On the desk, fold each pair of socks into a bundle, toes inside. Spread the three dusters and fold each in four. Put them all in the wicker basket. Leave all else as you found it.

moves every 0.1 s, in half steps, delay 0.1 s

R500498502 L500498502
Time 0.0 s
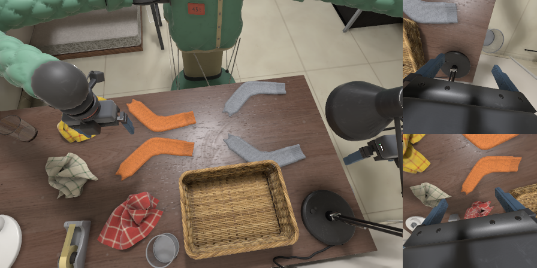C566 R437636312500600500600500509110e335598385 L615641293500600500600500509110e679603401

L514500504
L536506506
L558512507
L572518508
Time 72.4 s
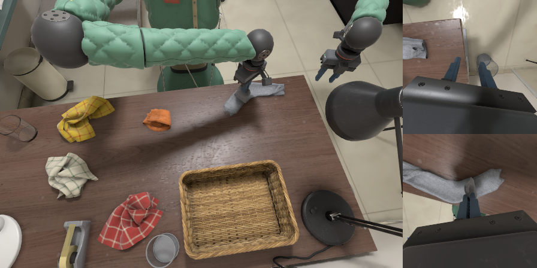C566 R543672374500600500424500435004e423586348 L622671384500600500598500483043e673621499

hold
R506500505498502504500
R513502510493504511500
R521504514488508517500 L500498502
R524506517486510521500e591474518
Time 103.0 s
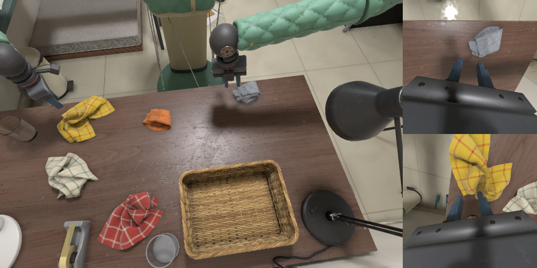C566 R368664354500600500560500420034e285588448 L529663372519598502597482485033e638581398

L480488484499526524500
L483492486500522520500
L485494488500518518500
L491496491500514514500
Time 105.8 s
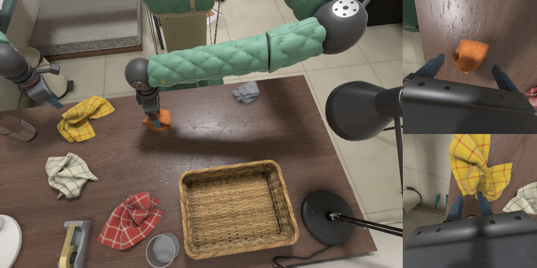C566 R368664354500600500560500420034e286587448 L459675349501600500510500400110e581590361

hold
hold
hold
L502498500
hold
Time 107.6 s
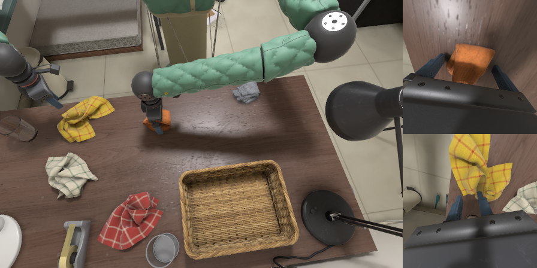C566 R368664354500600500560500420034e286588448 L459687348500600500509500400110e580597361

L502502502
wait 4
L500496502
hold
hold
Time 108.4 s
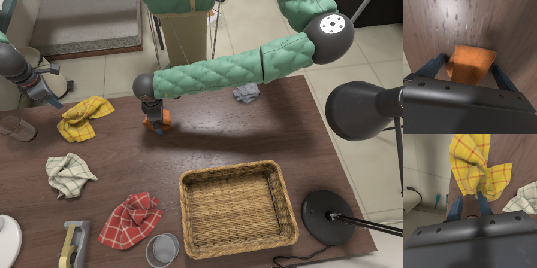C566 R368664354500600500560500420034e286588448 L459688348500600500509500400110e580597361

hold
hold
L502496502500500500488
hold
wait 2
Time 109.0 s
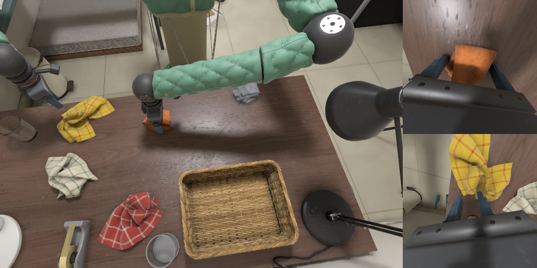C566 R368664354500600500560500420034e286588448 L459688348500600500509500400098e580597361

L502498502500500500488
hold
hold
hold
L500496502500500500487
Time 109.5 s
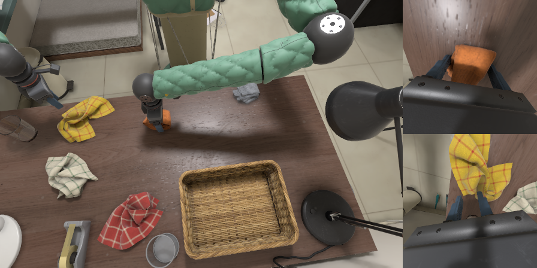C566 R368664354500600500560500420034e286588448 L459688348500600500509500400086e580597361

hold
hold
L502498502
L502498502498500500488
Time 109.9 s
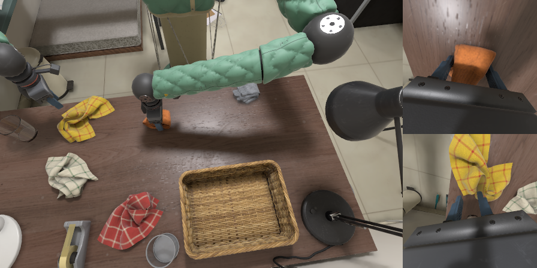C566 R368664354500600500560500420034e286588448 L459688348500600500509500400073e579597361

hold
L502496502500500500500
hold
hold
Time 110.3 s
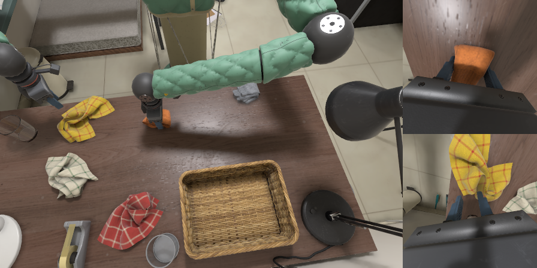C566 R368664354500600500560500420034e286588448 L459688349500600500509500400061e579597361

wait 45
L502498502500500500490
L502498502500500500490
L502498502500500500490
L502498500500500500490
hold
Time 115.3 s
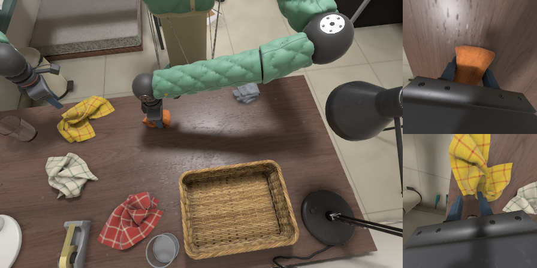C566 R368664354500600500560500420034e286588448 L459688349500600500509500400048e579597361

hold
L500496502500500500490
hold
L502498502498500500497
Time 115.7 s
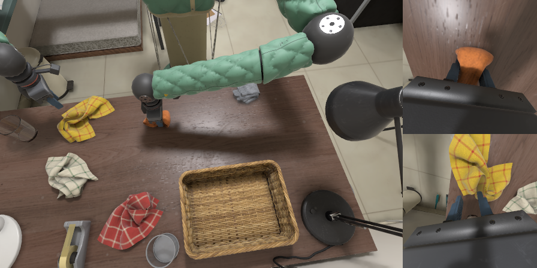C566 R368664354500600500560500420034e286588448 L459688348500600500509500400038e579597361

hold
hold
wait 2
L502492502
L502484502
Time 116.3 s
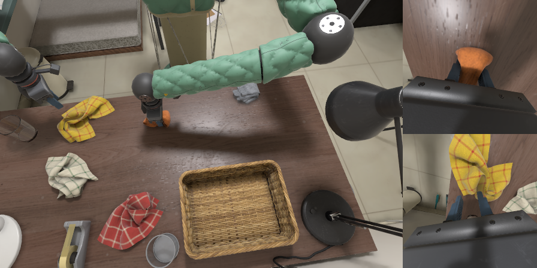C566 R368664354500600500560500420034e286588448 L459688348500600500509500400035e579597361

L504478502
L504476502
L504474502
L504474502
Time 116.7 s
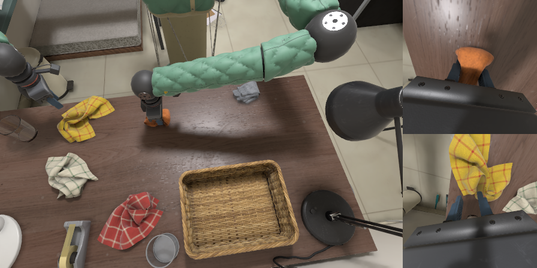C566 R368664354500600500560500420034e286588448 L459684349501600500509500400035e580595361

L504476502
L504482502
L504488502
hold
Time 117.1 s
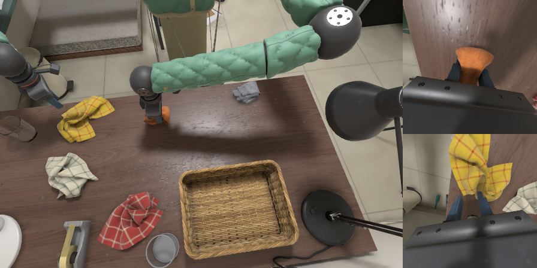C566 R368664354500600500560500420034e286588448 L460680349500600500509500400035e581593361

hold
hold
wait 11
L516494502
L532488502
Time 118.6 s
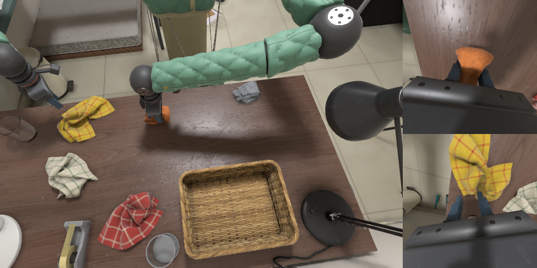C566 R368664354500600500560500420034e286588448 L460680349500600500509500400035e582593362

L548482499e541492515
Re503500490 L556480502e546488517
L566484501e556490522
L568492502e558498525
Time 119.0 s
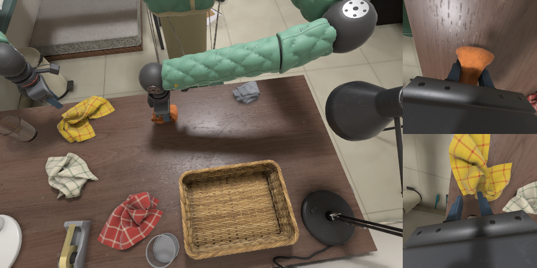C566 R368664354500600500560500420034e286587448 L470677349500600499509499400035e593590366

L572492500e557490527
Re503506490 L574498502
L574494502
L574496502
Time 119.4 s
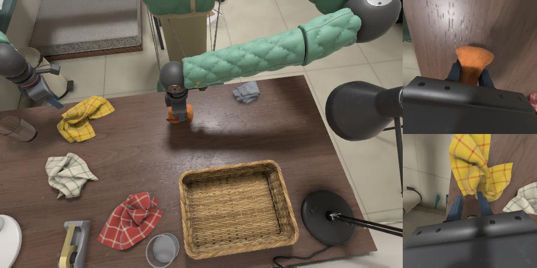C566 R368664354500600500560500420034e285588448 L486676348500600500509500400035e607587373

L574502504
L574498500
L574496500
L574496502
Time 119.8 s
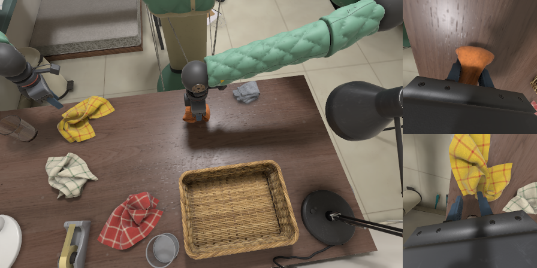C566 R368664354500600500560500420034e285588448 L501676348500600500509500400035e620587382

L576498503e552494540
L574498500
L574496500
L572498502
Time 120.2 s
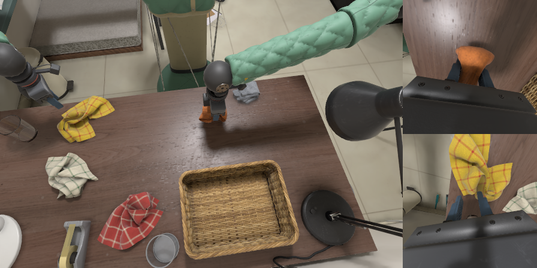C566 R368664354500600500560500420034e285588449 L517676348500600500509500400035e632586392

L572498502
L574498502e539500545
L574498502e541498547
L572498502e537498544
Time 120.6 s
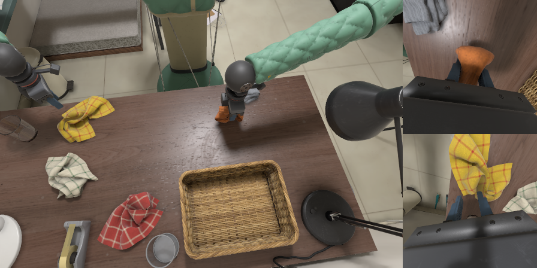C566 R368664354500600500560500420034e285588448 L533676349500600500509500400035e643586403

L572498502e535500546
L574500500e537500548
L574510500e533508546
L574516500e531508544
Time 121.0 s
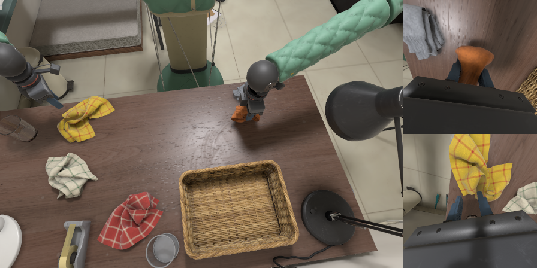C566 R368664354500600500560500420034e285588448 L548677349500600500509500400035e651586415

L560526503e519510530
L540532503
L524536503
L512534501500500500500
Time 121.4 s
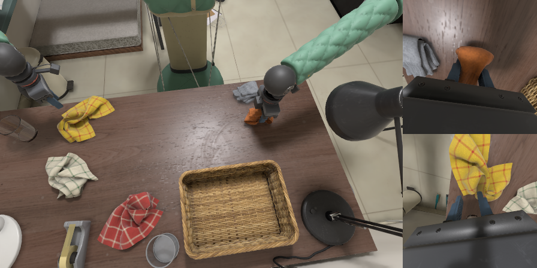C566 R368664354500600500560500420034e285588449 L559683349500600500509500400035e655588421

L506520501
hold
hold
hold
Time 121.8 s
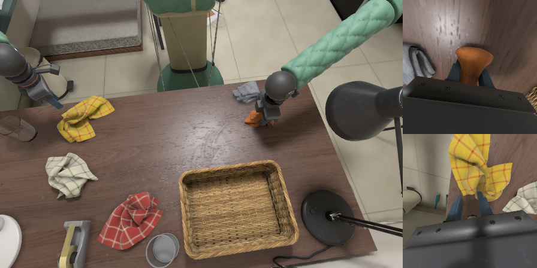C566 R368664354500600500560500420034e285588448 L560687349500600500509500400035e655589421

hold
L500498502500500500509
hold
hold
L502498502
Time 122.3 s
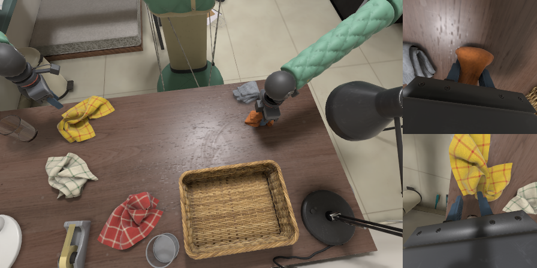C566 R368664354500600500560500420034e285588448 L560687349500600500509500400044e655589421

hold
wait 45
L502498502500500500512
hold
hold
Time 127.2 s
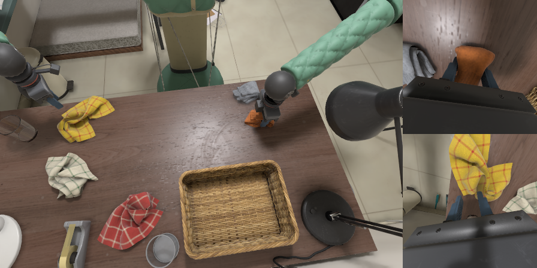C566 R368664354500600500560500420034e285588448 L560687349500600500509500400056e655589421

hold
L502498502500500502515
hold
L502496502500500500500
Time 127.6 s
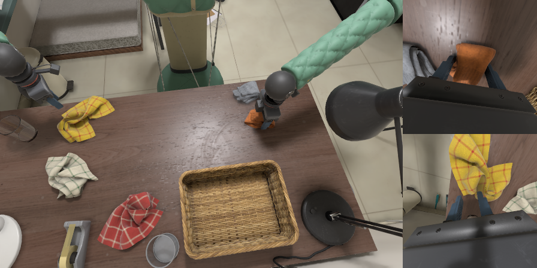C566 R368664354500600500560500420034e285588448 L560687349500600500509500400071e655589421

hold
L500498502500500500515
L500498502
hold
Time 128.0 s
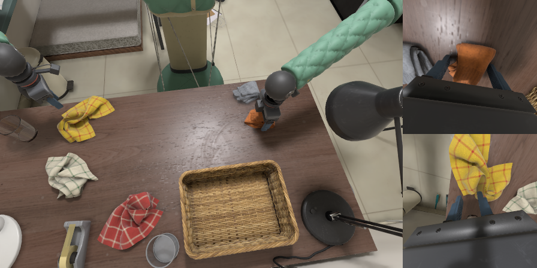C566 R368664354500600500560500420034e285588448 L560686349500600500509500400086e655589421

L502496500
L502496502500500500514
L502496502
L500482502
L500458504
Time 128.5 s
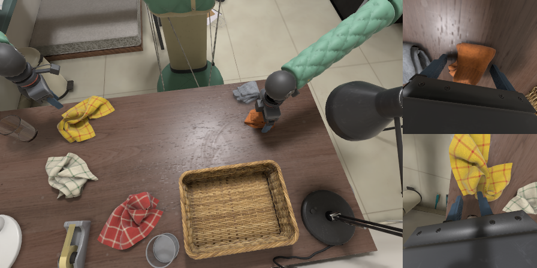C566 R368664354500600500560500420034e285588448 L560686349500600501509501400100e655589421

L497438506498500500504e502476500
Re503498488 L495428508e502470502
L489432509500502500495e496472496
L483448508502506500500
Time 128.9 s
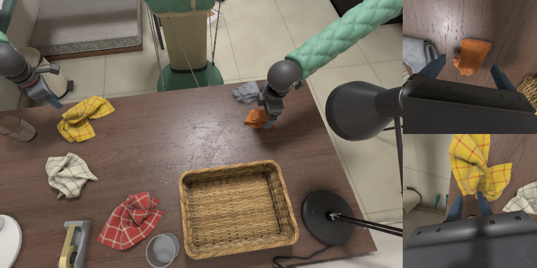C566 R368664355500600500560500420034e285588449 L559673350500600500509500400104e656583423

L473462507502510500495
L463468508500510500500
L449472510500510500494
L436474511500512500500
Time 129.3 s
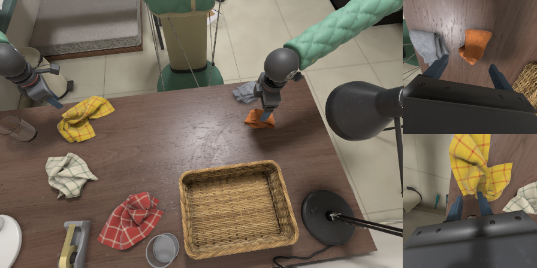C566 R368664354500600500560500420034e285588448 L552665351500600500502500400088e653580418

L428478510500512502495e460492443
Re503496488 L424482510500510502500e456490441
L431488508500508500497e456494441
L441494507500506500500e460496447
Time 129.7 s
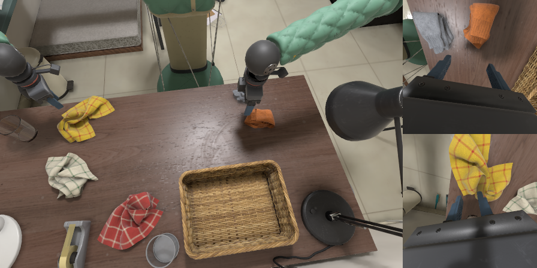C566 R368664354500600500560500420034e285587448 L537661353500600500494500400080e645578407

L461498508500504500500
hold
L498496502
hold
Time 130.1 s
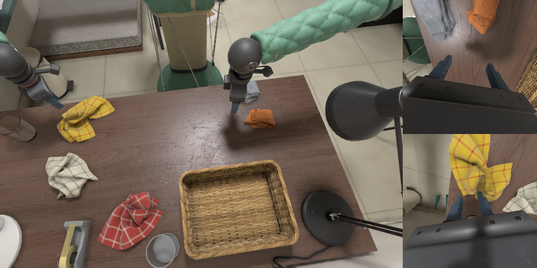C566 R368664354500600500560500420034e286587448 L530661354501600500492500400080e642578403

hold
L482498502500504502497
R500498502500498500497 L457496503500508502500
L435496503500510500500
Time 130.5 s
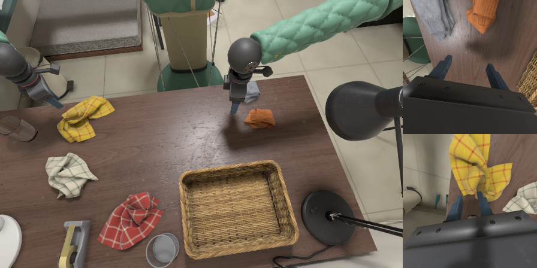C566 R368664355500600500560500420034e285587449 L527661353500600500490500401077e639578400

L423496503500512500492
R500496502 L413496504500514500500e429498432
R500496502500498500500 L405494505500516500495e422496429
R498498502 L401494507498516500500e417500430
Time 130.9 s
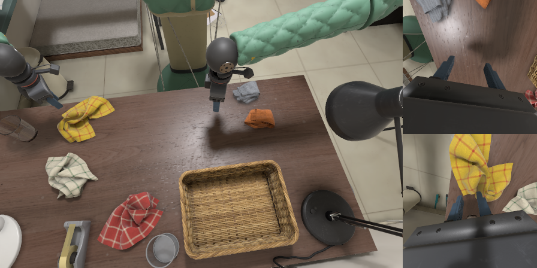C566 R367664354500600500561500421031e285588449 L510660354500600501481501402064e625577386

R498498502500498500497 L403496507498516502495e417504436
R498498502500498500497 L405496505500516502500e410504438
R498498502 L407496506500516500496
R498500502498498500500 L405496507500516500500
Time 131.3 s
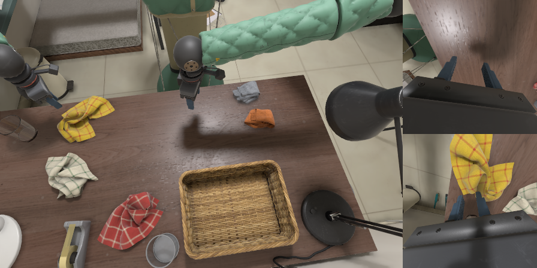C566 R366664354501600501562500422028e285586449 L489660355500600500469500405055e607577373

R498502504 L407498508500516500495
R496498502500498500500 L405496505500516502500e406506455
R496498502 L407498508500516502495
R496500502500498502500 L407496508500516502500
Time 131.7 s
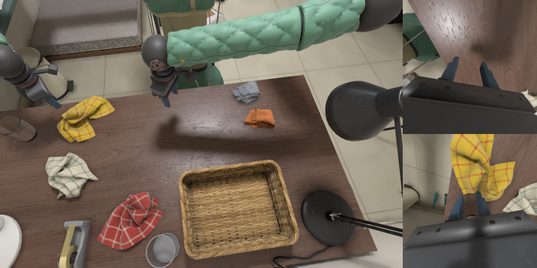C566 R365665354501600500563500422028e285588450 L468660356500600500458501409045e588578364

R496500502498498502497 L407494508498516500495
R496502502500498500500 L411498508498516500500e403506471
R496502504500498500500e501502494 L406498510500516502496e402508473
R494502503500498500500 L406502510500516502500e404516477
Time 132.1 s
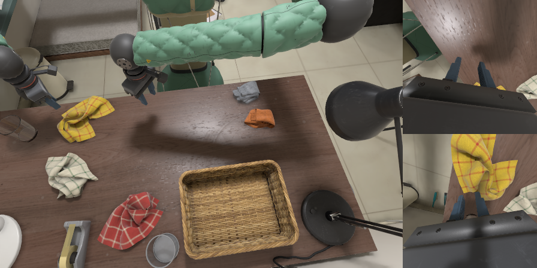C566 R364666354500600500564500423025e285589451 L448660357501600500448500415036e569579358

R492502503500498500500 L402506511500516502497e394516480
R490508503500498500500 L402520515500516500500
R488510503500498500500 L400524513498516500496
R488510501500498500500 L406528512498516502500
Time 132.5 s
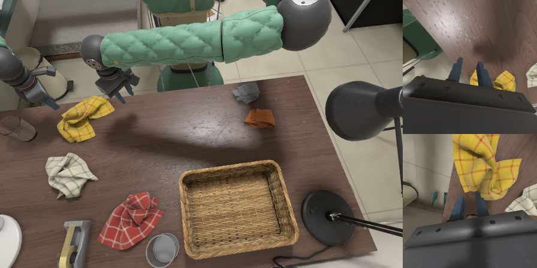C566 R362668354500600500565500424025e285588452 L427663359501600501438501422029e547582354

R492516503500498500500 L412536512500516502497
R496518504498496500500 L431540506500514502500e419534501
R500518502 L445540502500512502500e435534503
R502520502 L464542500498508502500e447538504
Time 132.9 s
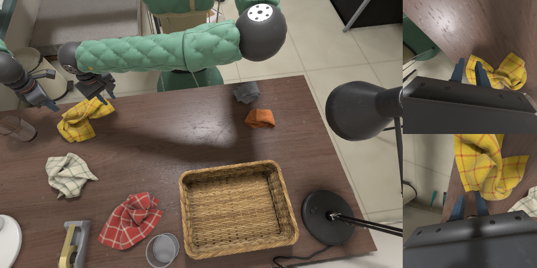C566 R360672354501600500567499426025e285588452 L409671360500600500429500429026e531588354

R502522502e504508484 L478542502498506500500e463536504
R502512502 L490524501e475522503
Re503508490 Le488516501
hold
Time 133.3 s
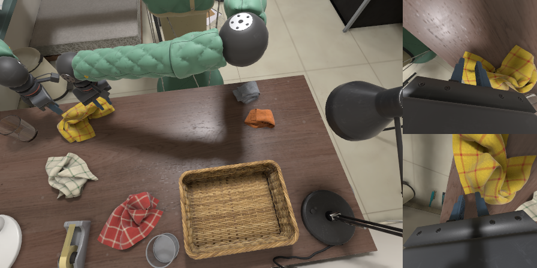C566 R360676355501600500567500426025e285588451 L404679360501600500427500432026e527592355

hold
hold
hold
R502498500
